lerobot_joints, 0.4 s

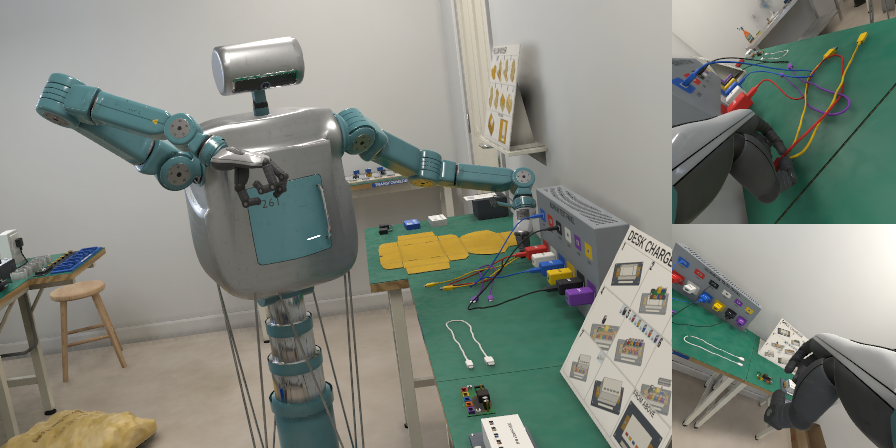R joints -15 131 27 132 98 -16 27, 424 -150 1172, 18 19 -97, 68 68 26, 18, tips 17 24 106, 17 70 108, 7 44 74. L joints -30 51 47 56 99 -82 -100, 169 651 822, -1 -1 -100, -80 59 0, 0, tips 18 -37 106, 19 -57 108, 6 -45 63. Torso joints 346. Base. Camera 1900 -671 1424, -90 40 -20, 43 89 -15
{"right_j1.pos": -14.5, "right_j2.pos": 130.6, "right_j3.pos": 27.0, "right_j4.pos": 132.3, "right_j5.pos": 97.8, "right_j6.pos": -15.8, "right_j7.pos": 26.5, "right_grip.pos": 19, "right_thumb_x.pos": 16.7, "right_thumb_y.pos": 23.9, "right_thumb_z.pos": 105.9, "right_index_x.pos": 16.9, "right_index_y.pos": 69.6, "right_index_z.pos": 107.6, "right_middle_x.pos": 6.6, "right_middle_y.pos": 43.7, "right_middle_z.pos": 73.9, "left_j1.pos": -30.3, "left_j2.pos": 51.4, "left_j3.pos": 46.7, "left_j4.pos": 56.2, "left_j5.pos": 99.3, "left_j6.pos": -81.8, "left_j7.pos": -99.9, "left_grip.pos": 0, "left_thumb_x.pos": 17.6, "left_thumb_y.pos": -37.3, "left_thumb_z.pos": 106.2, "left_index_x.pos": 18.7, "left_index_y.pos": -57.0, "left_index_z.pos": 107.8, "left_middle_x.pos": 6.2, "left_middle_y.pos": -45.1, "left_middle_z.pos": 63.4, "t1.pos": 345.9, "forward.pos": 0.0, "left.pos": 0.0, "turn_left.pos": 0.0}

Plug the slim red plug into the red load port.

{"right_j1.pos": -9.7, "right_j2.pos": 126.6, "right_j3.pos": 33.5, "right_j4.pos": 131.1, "right_j5.pos": 109.5, "right_j6.pos": -25.0, "right_j7.pos": 18.5, "right_grip.pos": 19, "right_thumb_x.pos": 16.5, "right_thumb_y.pos": 23.7, "right_thumb_z.pos": 106.2, "right_index_x.pos": 16.7, "right_index_y.pos": 69.7, "right_index_z.pos": 107.6, "right_middle_x.pos": 6.6, "right_middle_y.pos": 43.7, "right_middle_z.pos": 74.0, "left_j1.pos": -36.4, "left_j2.pos": 50.9, "left_j3.pos": 54.9, "left_j4.pos": 63.8, "left_j5.pos": 100.8, "left_j6.pos": -84.6, "left_j7.pos": -95.3, "left_grip.pos": 0, "left_thumb_x.pos": 17.9, "left_thumb_y.pos": -39.6, "left_thumb_z.pos": 104.8, "left_index_x.pos": 18.9, "left_index_y.pos": -54.1, "left_index_z.pos": 106.2, "left_middle_x.pos": 6.2, "left_middle_y.pos": -44.7, "left_middle_z.pos": 64.0, "t1.pos": 307.7, "forward.pos": 0.0, "left.pos": 0.0, "turn_left.pos": 0.0}
